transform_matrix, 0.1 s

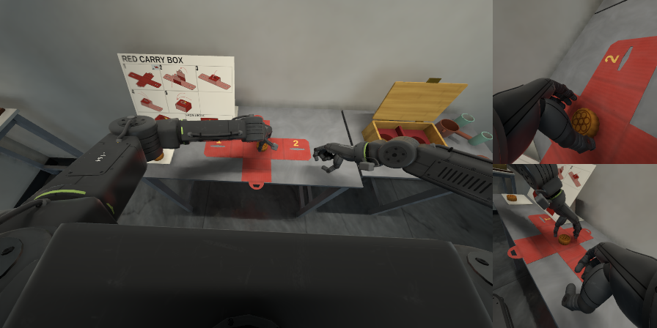R 383 -228 891, -21 37 -90, 87 50 0, 12, tips 14 22 91, 14 57 92, 5 36 62, -8 34 56, -18 33 50. L 516 -54 821, 0 0 -100, -91 42 0, 66, tips 13 0 104, 18 -79 106, 4 -78 105, -10 -79 103, -23 -80 90. Base. Camera 118 1 1377, 47 2 -88, 4 -100 0
right matrix: -0.451 0.866 -0.213 0.383 0.784 0.499 0.369 -0.228 0.427 -0.001 -0.904 0.891; gripper: 0.012; thumb: 0.014 0.022 0.091; index: 0.014 0.057 0.092; middle: 0.005 0.036 0.062; ring: -0.008 0.034 0.056; little: -0.018 0.033 0.050
left matrix: -0.421 -0.907 0.000 0.516 -0.907 0.421 -0.003 -0.054 0.002 -0.001 -1.000 0.821; gripper: 0.066; thumb: 0.013 0.000 0.104; index: 0.018 -0.079 0.106; middle: 0.004 -0.078 0.105; ring: -0.010 -0.079 0.103; little: -0.023 -0.080 0.090
base: 0.000 0.000 0.000

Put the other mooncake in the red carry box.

right matrix: -0.451 0.866 -0.213 0.383 0.784 0.499 0.368 -0.228 0.425 -0.001 -0.905 0.892
left matrix: -0.421 -0.907 -0.001 0.516 -0.907 0.421 -0.001 -0.035 0.001 0.000 -1.000 0.853; gripper: 0.067
